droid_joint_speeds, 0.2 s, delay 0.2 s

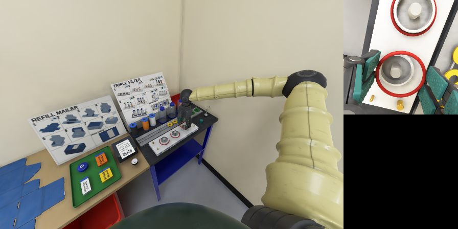R joints 115 53 54 111 99 70 -60, 695 -286 882, 0 1 -100, 93 36 0, 69. Torso joints 604. Base. Head -16 39. Camera 133 -26 1464, 75 -22 -63, -28 -96 0

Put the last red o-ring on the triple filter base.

[0.00, 0.01, 0.00, 0.00, 0.00, 0.00, 0.00, 0.42, 0.000, 0.000, 0.000, 0.00, 0.00, 0.00]
